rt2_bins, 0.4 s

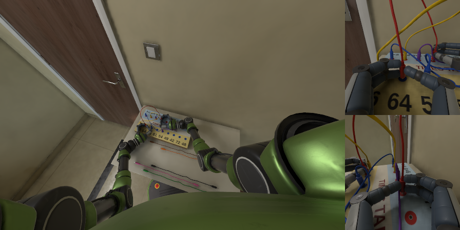R 592 -24 61, 72 69 -13, 70 -71 8, 4, tips 0 -11 127, 12 10 130, -12 10 131. L 565 97 61, 90 -44 -3, -44 -89 -8, 5, tips 0 11 128, 12 -10 130, -12 -10 131. Base. Camera 99 -15 877, 52 -12 -84, -22 -98 0

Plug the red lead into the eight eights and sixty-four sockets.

0 128 128 126 127 127 128 255 128 129 127 128 127 127 128 127 127 128 128 127 129 129 128 255 128 127 127 128 128 128 128 129 127 128 128 128
